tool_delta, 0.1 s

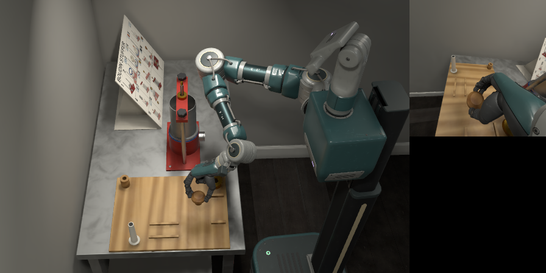R -21 1272 879, -15 92 -36, -91 1 41, 37, tips 15 20 124, 25 72 125, 6 73 125, -10 41 57, -21 41 52. Base. Camera 1428, 0 75 67, 100 0 0

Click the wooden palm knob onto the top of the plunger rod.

R488530454497499507486t504536488i498482495m499481493r499501499l500500500 B500500500
